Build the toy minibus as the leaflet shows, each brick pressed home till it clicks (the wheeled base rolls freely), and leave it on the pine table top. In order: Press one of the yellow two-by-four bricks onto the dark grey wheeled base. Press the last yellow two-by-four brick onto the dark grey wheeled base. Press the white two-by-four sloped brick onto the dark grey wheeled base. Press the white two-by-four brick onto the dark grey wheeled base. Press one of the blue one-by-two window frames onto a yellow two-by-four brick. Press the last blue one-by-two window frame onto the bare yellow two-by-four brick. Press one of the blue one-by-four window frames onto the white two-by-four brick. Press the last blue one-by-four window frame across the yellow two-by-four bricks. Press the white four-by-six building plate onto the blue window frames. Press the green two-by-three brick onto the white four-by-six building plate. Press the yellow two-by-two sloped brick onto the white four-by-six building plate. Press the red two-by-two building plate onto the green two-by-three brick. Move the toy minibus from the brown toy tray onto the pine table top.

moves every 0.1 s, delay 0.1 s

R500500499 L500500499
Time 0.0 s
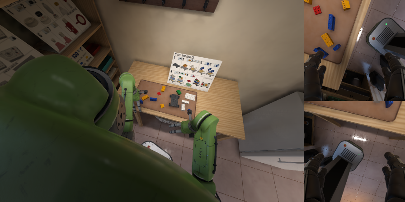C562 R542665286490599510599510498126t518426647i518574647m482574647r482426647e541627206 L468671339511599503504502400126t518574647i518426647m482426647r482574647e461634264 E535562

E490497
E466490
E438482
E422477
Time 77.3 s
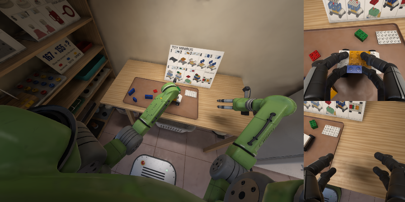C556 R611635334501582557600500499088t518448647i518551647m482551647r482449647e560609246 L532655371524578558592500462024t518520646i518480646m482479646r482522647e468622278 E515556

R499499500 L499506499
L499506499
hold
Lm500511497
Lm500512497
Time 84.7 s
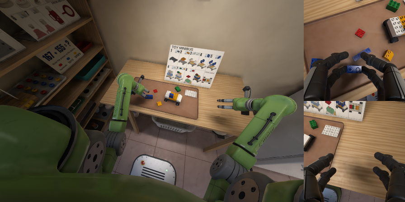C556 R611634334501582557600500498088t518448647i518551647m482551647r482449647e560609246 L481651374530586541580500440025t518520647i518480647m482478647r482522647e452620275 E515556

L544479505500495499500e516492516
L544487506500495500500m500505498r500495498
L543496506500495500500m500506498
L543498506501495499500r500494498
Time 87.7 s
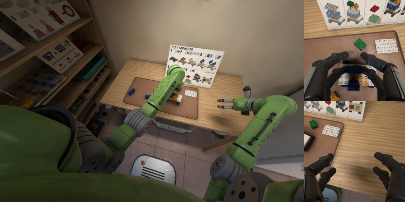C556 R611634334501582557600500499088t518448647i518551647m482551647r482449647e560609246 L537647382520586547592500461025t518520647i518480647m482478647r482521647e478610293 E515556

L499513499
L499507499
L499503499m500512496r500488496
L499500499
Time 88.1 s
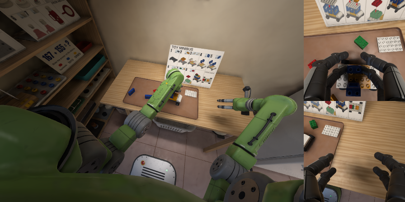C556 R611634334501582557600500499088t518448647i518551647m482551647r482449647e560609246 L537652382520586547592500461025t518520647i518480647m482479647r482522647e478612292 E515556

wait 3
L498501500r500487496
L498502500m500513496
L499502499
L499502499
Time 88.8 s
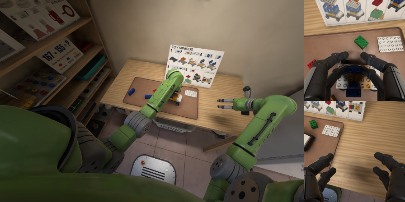C556 R611634334501582557600500499088t518448647i518551647m482551647r482449647e560609246 L537653382520586547592500461025t518520647i518480647m482479647r482522647e478612292 E515556

L499504499
L498505499
L498507499m500513495r500486495
L498508499
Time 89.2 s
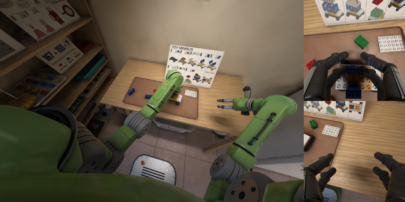C556 R611634334501582557600500499088t518448647i518551647m482551647r482449647e560609246 L537654382520586547592500461025t518520647i518480647m482479647r482521647e478613292 E515556

L499507500
L499507499m500514496
L498507499
hold
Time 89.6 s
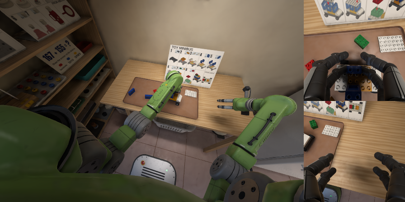C556 R611634335501582557600500499088t518448647i518551647m482551647r482449647e560609246 L537655383520586548592500461025t518520647i518480647m482478646r482521646e478613293 E515556

hold
hold
L499503499t500506500i500494500m500509497r500492497
L499500499t500512500i500489500m500502498r500499498
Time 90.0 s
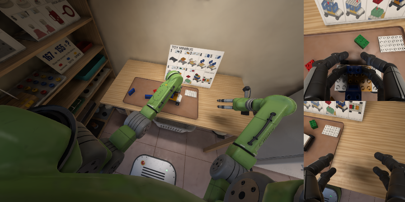C556 R611634335501582557600500499088t518448647i518551647m482551647r482449647e560609246 L537655383520586548592500461025t518520647i518480647m482479646r482521646e478613293 E515556

L499499499t500515500i500485500m500495499r500506499
Li500489500m500492500r500508500
Lm500491500r500510500
Lt500501500m500490501r500509501
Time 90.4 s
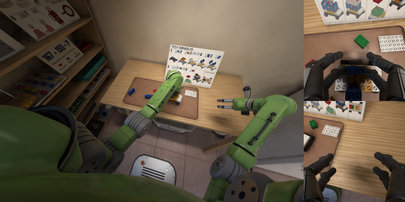C556 R611635334501582557600500499088t518448647i518551647m482551647r482449647e560609246 L537655382520586547592500461053t518535647i518466647m482475645r482526645e478613292 E515556

Lr500507501
Lm500495501
hold
hold
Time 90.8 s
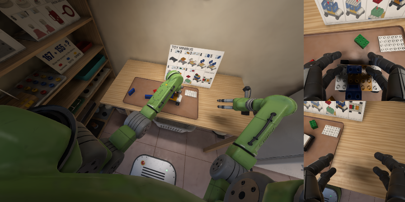C556 R611634334501582557600500499088t518448647i518551647m482551647r482449647e560609246 L537655382520586547592500461056t518536647i518464647m482465646r482535646e478613292 E515556

L499493499t500505500i500495500m500494501r500506501
L498486499t500511500i500489500m500489500r500511500
L496478499r500510500
L492475499501498499500
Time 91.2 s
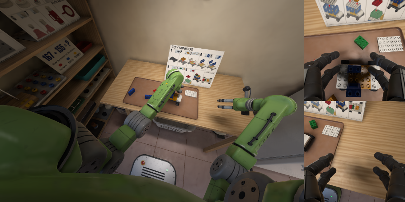C556 R611634334501582557600500499088t518448647i518551647m482551647r482449647e560609246 L537651382520586547592500461070t518543647i518457647m482457647r482542647e478612292 E515556

L480476497503496499500
L466481496504494499500
Re501499501 L456489495505492498500e478514482
L453495495506491498500
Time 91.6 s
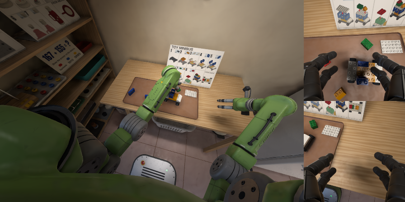C556 R611635334501582557600500499088t518448647i518551647m482551647r482449647e560609246 L527642381518583552594500467077t518547647i518454647m482454646r482546647e474612289 E515556

L451500494506491498500
L451502494506491499500
L451509494506491499500
L453517495506491499500
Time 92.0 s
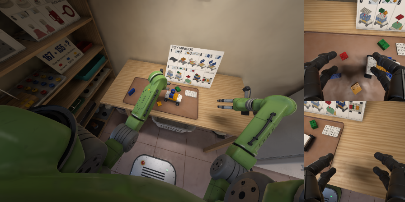C556 R611635334501582557600500499088t518448647i518551647m482551647r482449647e560609246 L508642379513578561598500479077t518547647i518454647m482454646r482546647e464619279 E515556

L456525495506491500500
L462527495505492500500
L473524496504494500500
L483518497503497500500
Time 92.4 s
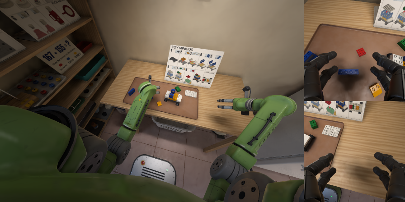C556 R611635334501582557600500499088t518448647i518551647m482551647r482449647e560609246 L491652378507573568600500490077t518547647i518454647m482454646r482546647e456625269 E515556

L492510499
hold
hold
hold
L499499499
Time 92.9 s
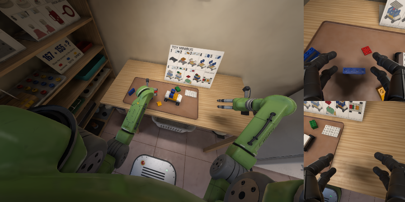C556 R611635334501582557600500499088t518448647i518551647m482551647r482449647e560609246 L488656378506572569600500492077t518547647i518454647m482454646r482546647e454627265 E515556

hold
L499502499
L500506499
L500513499
L500518499
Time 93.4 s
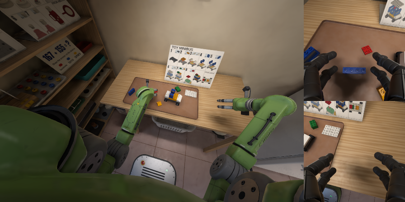C556 R611635334501582557600500499088t518448647i518551647m482551647r482449647e560609246 L488658378506572569600500492077t518547647i518454647m482454646r482546647e453627265 E515556

L499520499t500494500i500505500m500505500r500495500
L499516499t500490500i500510500
L499510499t500495500i500505500m500505500r500495500
L500504499t500495500i500505500m500505500r500495500
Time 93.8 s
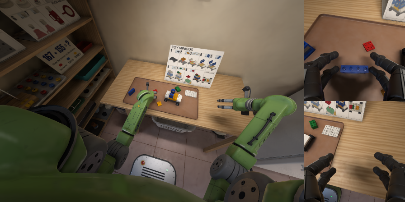C556 R611635334501582557600500499088t518448647i518551647m482551647r482449647e560609246 L488665378506572569600500492064t518540647i518460647m482458646r482542647e453629264 E515556

Li500503500m500505500r500495500
Lt500497499i500505499m500505500r500495500
Lt500489498i500516497m500515498r500485498
Lt500500499i500501500m500502500r500498500
